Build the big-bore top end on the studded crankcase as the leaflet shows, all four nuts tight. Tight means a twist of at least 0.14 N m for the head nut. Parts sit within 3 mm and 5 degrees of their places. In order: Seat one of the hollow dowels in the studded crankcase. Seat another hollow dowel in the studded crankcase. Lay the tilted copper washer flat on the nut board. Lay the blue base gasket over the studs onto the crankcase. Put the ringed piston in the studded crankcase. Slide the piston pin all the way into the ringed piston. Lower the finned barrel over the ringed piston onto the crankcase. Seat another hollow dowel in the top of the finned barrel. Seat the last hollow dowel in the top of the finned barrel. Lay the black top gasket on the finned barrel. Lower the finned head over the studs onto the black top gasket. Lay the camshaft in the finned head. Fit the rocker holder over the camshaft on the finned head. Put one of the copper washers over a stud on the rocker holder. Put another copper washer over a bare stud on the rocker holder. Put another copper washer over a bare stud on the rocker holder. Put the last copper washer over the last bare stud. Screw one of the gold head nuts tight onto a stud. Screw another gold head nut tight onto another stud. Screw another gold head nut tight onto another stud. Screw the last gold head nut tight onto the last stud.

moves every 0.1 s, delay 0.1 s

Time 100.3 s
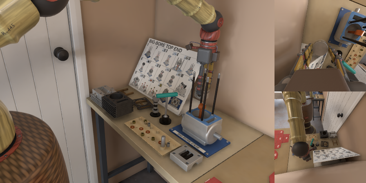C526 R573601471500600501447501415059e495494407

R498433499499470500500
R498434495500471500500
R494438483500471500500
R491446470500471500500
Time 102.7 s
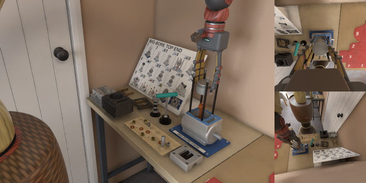C526 R564584435499600500558501419059e486463386

R498512500
R498502500
hold
hold
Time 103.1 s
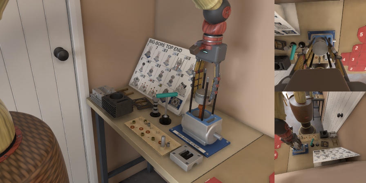C526 R564592435500600500558501419059e487466387

R499503500
R499509500
R498512499
R498511499
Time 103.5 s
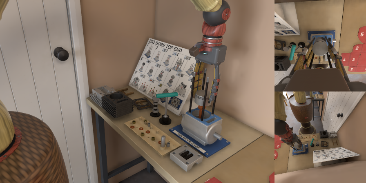C526 R564594435499600500558501419059e488467387

R499509500
R499508500
R499508500
R499509500
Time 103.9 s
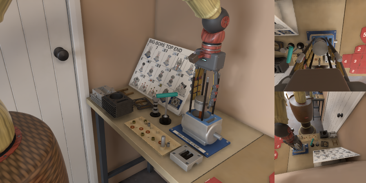C526 R564599435499600500558501419059e490470388

R499504500
R499499500
hold
hold
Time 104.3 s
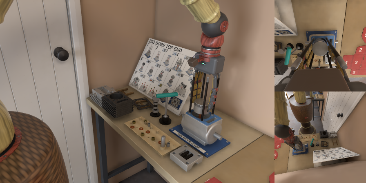C526 R564602434499600500558501419059e490472389

hold
R499498500500500500511
hold
hold
hold
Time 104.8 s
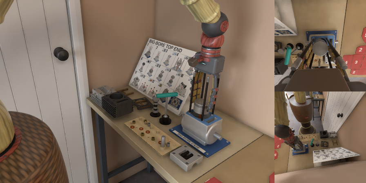C526 R564602435499600500558501419061e490472389

hold
hold
hold
hold
hold
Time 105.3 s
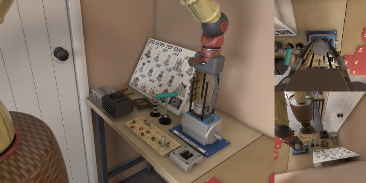C526 R564602435499600500558501419070e490472389

R498486500
R498472500
R499455500
R498446499
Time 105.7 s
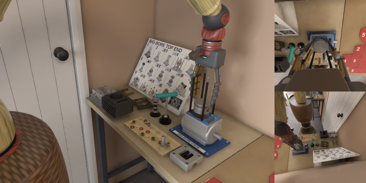C526 R564591435500600501558501419070e487466387

R498437499
R495437498499499501460
R479450490495492505460
R460469480491484509460
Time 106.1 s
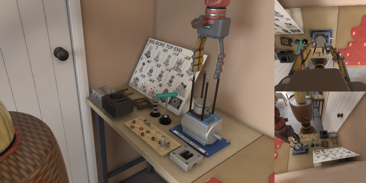C526 R562569434499600500560500420070e482457383

R446487473489480511500
R440498470487478512460
R441512471485477512500
R447525474483476510500
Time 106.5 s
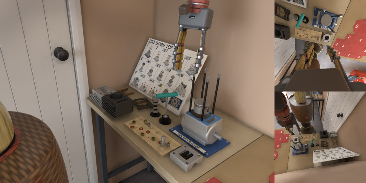C526 R540564422487597481581500442047e473449381

R461543480482476509500
R476557487482477507500
R489565492482477506500
R496564496483477504500
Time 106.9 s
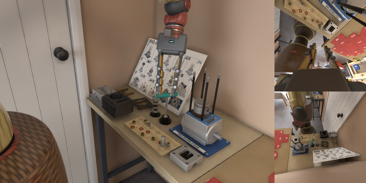C526 R526588415489585448598499479029e474461396

R499561497484478502500
R499555498485480500500
R498543498490486499500
R499530499495492499500
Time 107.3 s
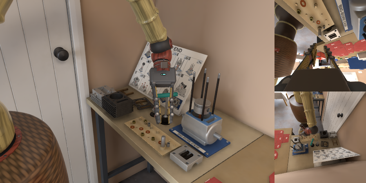C526 R526610414503572431600500505027e477478409

R500515498
hold
hold
hold
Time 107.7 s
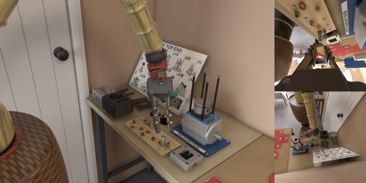C526 R526616414507570429600500509027e477485413

hold
hold
R501499500
hold
hold
